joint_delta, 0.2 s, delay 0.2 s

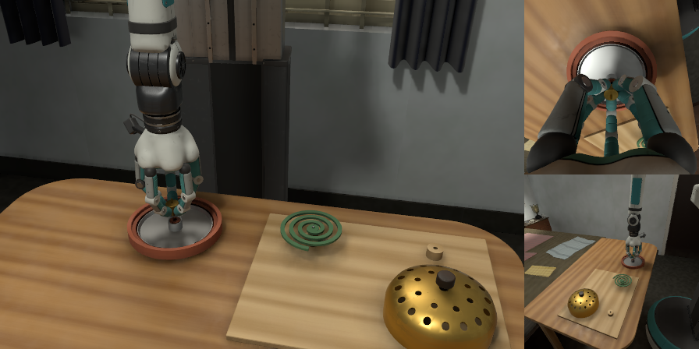R joints 2 61 115 0 4 -90, 454 -16 62, 0 0 -100, 4 100 0, 17, tips 0 -17 146, 15 -5 146, 10 13 147, -10 13 147, -17 -5 146. Torso joints 870. Camera 1182 229 570, -85 -10 -51, -12 99 -1

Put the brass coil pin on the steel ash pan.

R498504500496496506486t500514493i483506490m489485490r511484489l518504489
